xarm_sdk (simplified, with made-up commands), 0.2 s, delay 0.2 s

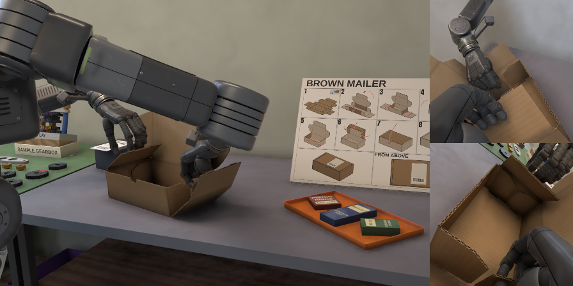R 469 -92 40, 4 9 -100, 4 100 9, 0, tips 16 34 107, 20 48 107, 7 45 62, -10 43 56, -21 41 51. L 437 134 114, 1 -25 -97, -4 97 -25, 49, tips 15 -14 124, 21 -78 125, 4 -79 125, -13 -80 122, -28 -82 109. Base. Camera -356 -944 427, 71 67 -22, 68 -73 -4
right.set_servo_cartesian([468.6, -91.7, 40.0, 174.8, 2.2, 177.6])
right.set_gripper_position(0)
right.move_thumb(15.7, 34.1, 106.8)
right.move_index(19.9, 47.9, 106.8)
right.move_middle(6.6, 45.1, 62.4)
right.move_ring(-10.2, 43.3, 55.9)
right.move_little(-21.4, 41.3, 50.7)
left.set_servo_cartesian([436.5, 134.2, 114.1, -165.6, 0.0, -177.8])
left.set_gripper_position(435)
left.move_thumb(15.2, -14.3, 124.5)
left.move_index(21.2, -77.5, 125.4)
left.move_middle(3.9, -79.4, 124.9)
left.move_ring(-12.7, -80.0, 121.6)
left.move_little(-27.8, -81.7, 108.9)
base.move(0.0, 0.0, 0.0)

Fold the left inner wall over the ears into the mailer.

right.set_servo_cartesian([464.5, -92.0, 31.2, 175.0, 0.5, 177.6])
right.set_gripper_position(3)
right.move_thumb(19.8, 47.8, 96.7)
right.move_index(23.7, 30.9, 91.8)
right.move_middle(6.5, 44.6, 62.8)
right.move_ring(-10.4, 43.6, 55.5)
right.move_little(-22.0, 41.2, 51.6)
left.set_servo_cartesian([437.8, 115.5, 67.7, -156.7, 0.2, -177.9])
left.set_gripper_position(442)
left.move_thumb(14.9, -13.8, 124.7)
left.move_index(21.1, -79.4, 125.6)
left.move_middle(3.9, -80.3, 125.2)
left.move_ring(-12.7, -79.9, 121.6)
left.move_little(-27.7, -82.4, 109.0)
base.move(0.0, 0.1, 0.0)
